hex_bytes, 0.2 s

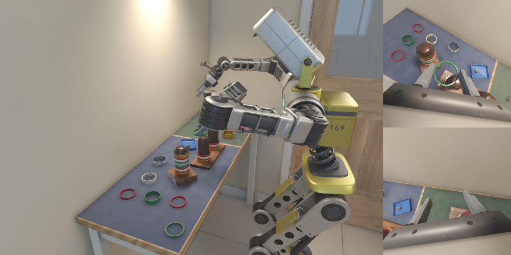R 24 445 1464, -67 74 4, 5 -1 100, 76. L 21 457 994, -67 74 5, 8 0 100, 58. Base. Camera 640, -1 41 91, 100 3 0

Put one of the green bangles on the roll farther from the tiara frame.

8008008008008008004F776394882E7F87FD8107E2800800800
